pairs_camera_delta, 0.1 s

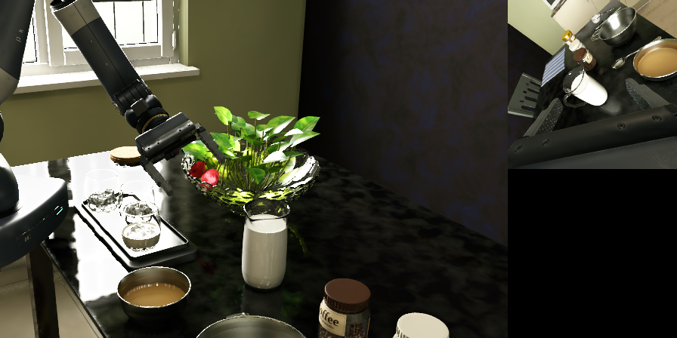R -113 6 1115, 61 68 -40, -79 51 -35, 110. Camera 624, 4 -93 -37

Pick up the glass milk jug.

position x=+22 y=+29 z=-2 rotation rx=-7.1 ry=-12.3 rz=+1.7
